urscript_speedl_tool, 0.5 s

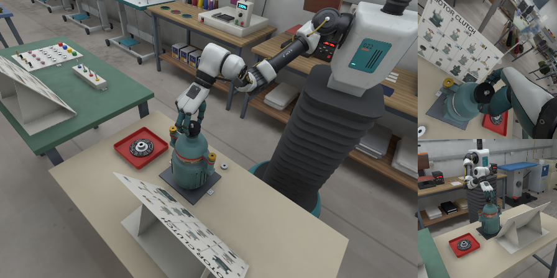R -16 477 521, 0 100 0, -65 0 -76, 50, tips 15 15 124, 24 80 125, 6 80 125, -10 43 56, -22 42 50. Base. Camera 770, 6 71 70, 100 -8 0

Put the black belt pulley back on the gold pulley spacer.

speedl(in_tool([0.000, 0.000, 0.008, 0.00, 0.00, 0.00]), a=5)
rq_move(160)
set_thumb([-0.005, -0.040, 0.010])
set_index([0.001, 0.020, 0.003])
set_middle([0.000, 0.021, 0.007])
set_ring([0.000, 0.000, 0.000])
set_little([0.000, 0.000, 0.000])
set_base([0.000, 0.000, 0.000])
